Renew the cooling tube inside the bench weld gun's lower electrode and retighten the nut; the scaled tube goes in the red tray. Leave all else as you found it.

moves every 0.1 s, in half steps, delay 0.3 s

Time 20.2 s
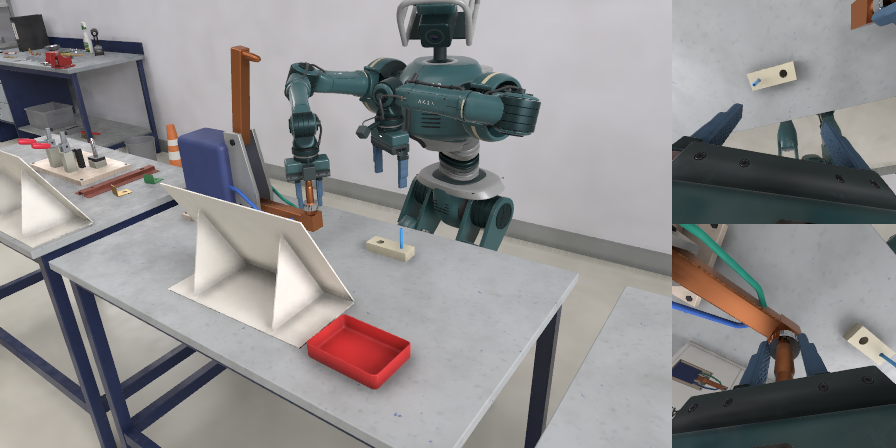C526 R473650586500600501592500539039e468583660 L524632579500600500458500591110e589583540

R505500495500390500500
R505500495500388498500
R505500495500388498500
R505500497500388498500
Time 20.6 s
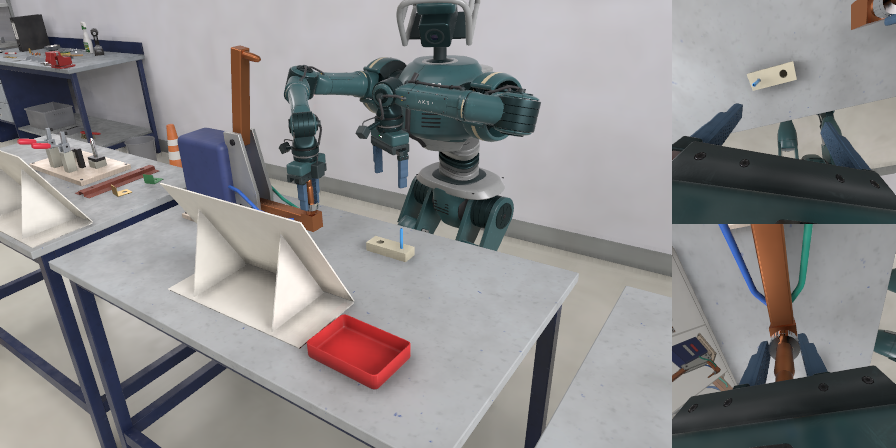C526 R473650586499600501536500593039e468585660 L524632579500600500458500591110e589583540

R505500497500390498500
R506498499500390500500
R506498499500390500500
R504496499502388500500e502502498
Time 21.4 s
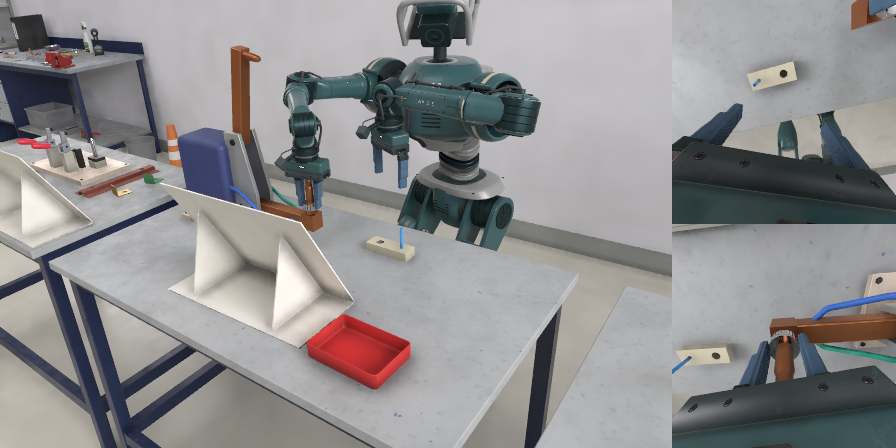C526 R473650585500600500405500531039e466589660 L524632579500600500458500591110e589583540

hold
R502496502500546500514
R502498502500592500507
R502502500500610500500
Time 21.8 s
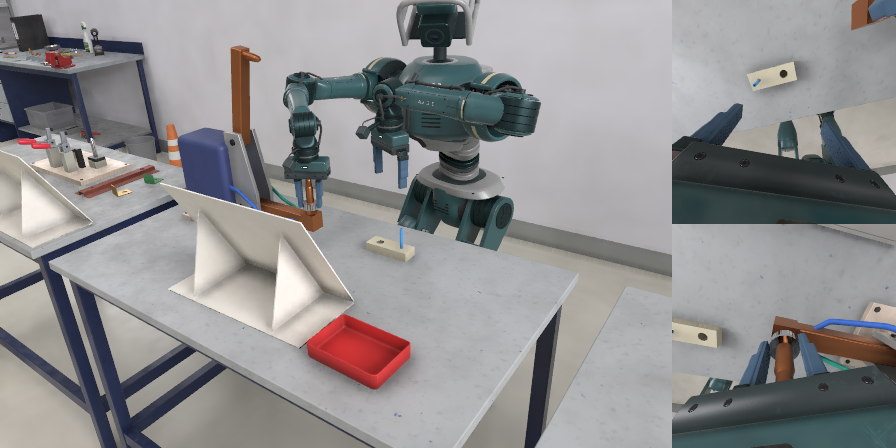C526 R473650585500600500402500521039e466589660 L524632579500600500458500591110e589583540

R500506500500610500500
R498504500500610500500e504486499
R500500500500610498500
R500498500500610498500
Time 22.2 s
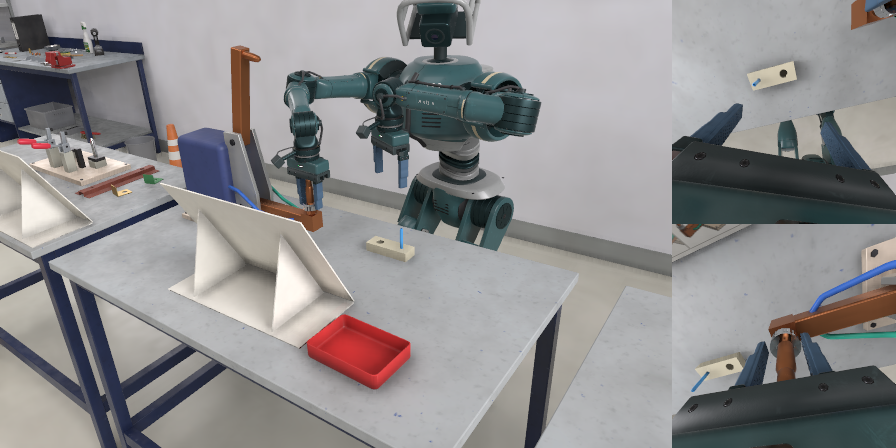C526 R473650585500600500441500581046e467588660 L525632579500600500458500591110e589583540

R500500500500610500500
R500500500500610500500
R502500500500608500500
R500500500500610500500
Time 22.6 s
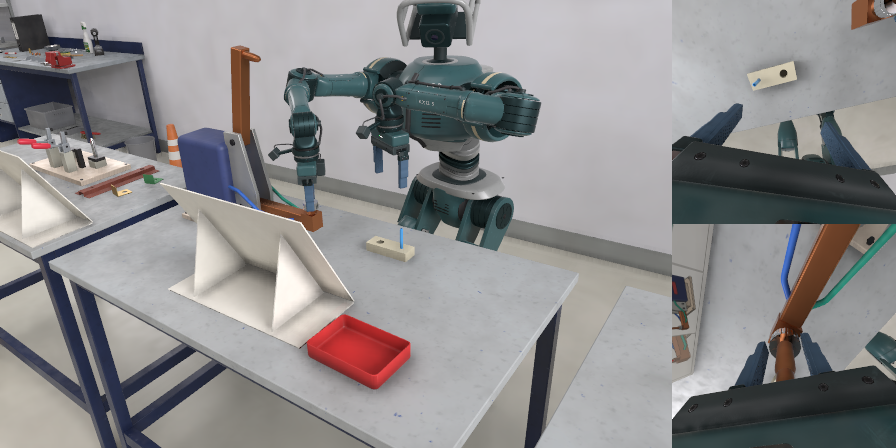C526 R473650585500600500519500598046e467586660 L525632579500600500458500591110e589583540

R500500500500610500500e506484499
R500500500500610500500
R500500500500608500500
R500500500500610500500
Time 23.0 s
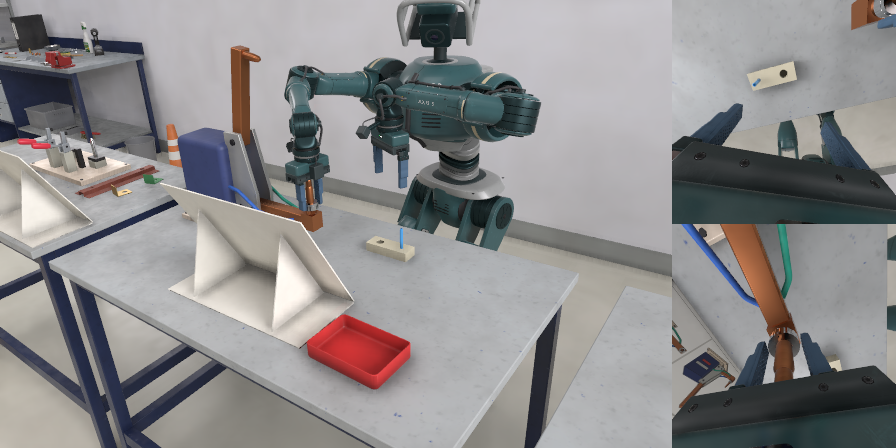C526 R473650585500600500584500554046e468584659 L525632579500600500458500591110e589583540

R500500500500610500500
R500500500500610500500
R500500500500610500500e508482498
R500500500500610500500
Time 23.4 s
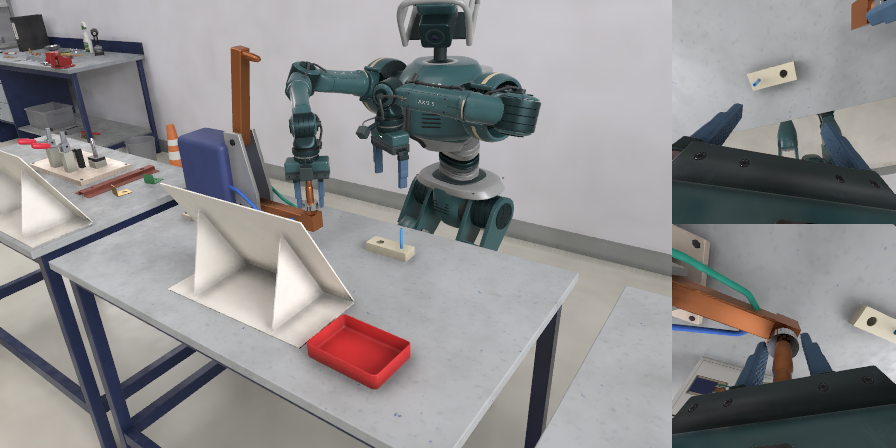C526 R473650585500600500597500476046e469581659 L524632579500600500458500591110e589583540

R500500500500610500500
R500500500500610500500
R500500500500610500500
R500498500500610500500
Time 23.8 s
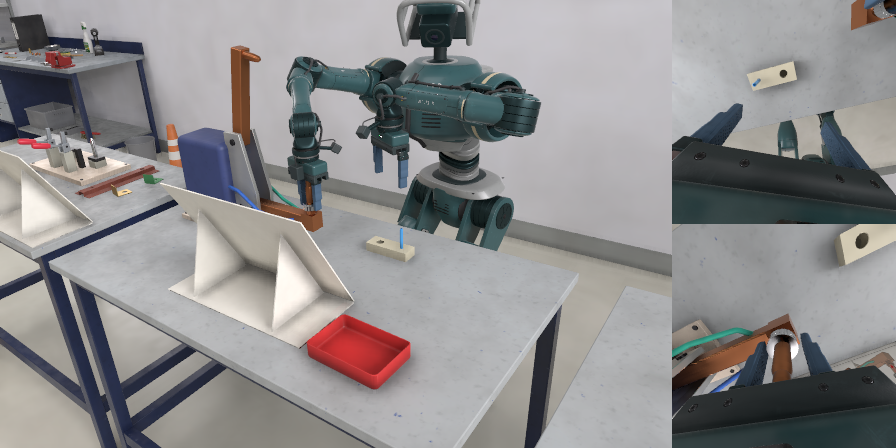C526 R473650585500600500549500413046e471578658 L525632579500600500458500591110e589583540

R500498500500610500500e515478493
R502500500500610500500
R500500500500610500500
R500500500500610500500
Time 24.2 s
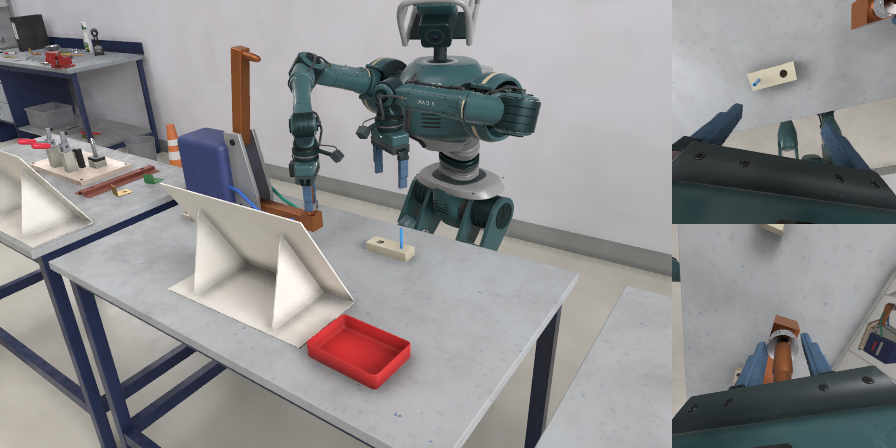C526 R473650585500600500470500405046e473574658 L524632579500600500458500591110e589583540

R500500500500604500500
R500500500500566500500
hold
hold
